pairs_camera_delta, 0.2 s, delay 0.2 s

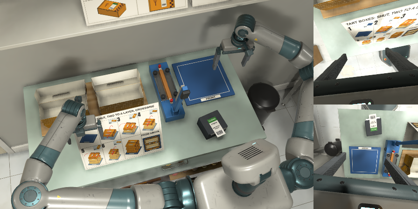R 333 -183 1440, -3 47 88, -99 12 -10, 128. L -309 146 1355, -3 48 88, 98 -16 12, 128. Base. Camera 1578, 3 -48 -88

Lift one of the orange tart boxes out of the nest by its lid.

R: position x=+48 y=+6 z=-1 rotation rx=-0.1 ry=+0.4 rz=+0.6 | L: position x=+0 y=-1 z=+1 rotation rx=+0.0 ry=-0.1 rz=+0.0 | base forward=+10 left=+29 turn_left=+0.6
